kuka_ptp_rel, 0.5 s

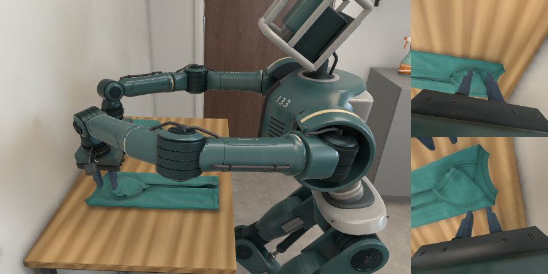R joints 88 11 -83 53 90 -89 -43, 597 -59 842, 1 13 -99, 100 -9 0, 30. L joints 98 19 -104 63 -69 78 -54, 577 90 840, -2 -18 -98, 100 -9 0, 30. Torso joints 260. Base. Camera 284 824 1373, 3 -89 -46, -100 -4 1

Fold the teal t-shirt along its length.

R: PTP_REL {A1 -1.21, A2 -6.02, A3 0.77, A4 -13.74, A5 0.62, A6 0.58, A7 -11.95}
L: PTP_REL {A1 -3.74, A2 -6.40, A3 0.97, A4 -14.61, A5 1.46, A6 1.17, A7 -3.57}
